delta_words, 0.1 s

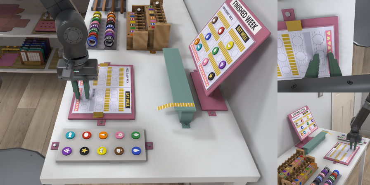R -153 534 592, 2 100 0, -100 2 -4, 19. Camera 564, 3 66 75, 100 -5 0

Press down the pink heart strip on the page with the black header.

R down 8 near 3 tipaway 0
